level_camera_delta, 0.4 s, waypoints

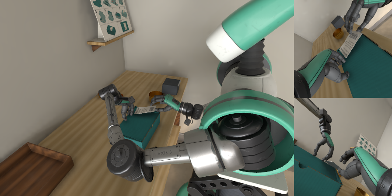R 31 508 738, -82 50 30, -46 -87 18, 21, tips 15 28 124, 24 65 126, 7 65 125, -10 40 66, -21 39 60. L -109 538 698, 0 100 0, -43 0 -90, 33, tips 16 -23 124, 21 -72 125, 4 -71 125, -12 -72 122, -27 -75 109. Base. Camera 628, -1 52 85, 100 1 0

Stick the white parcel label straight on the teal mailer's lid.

R517494592500501500500t499500500i500500500m500500500r500501499l500500500 L497507499500500500507t495506501i500501500m500498501r500500500l500500500 B500500500
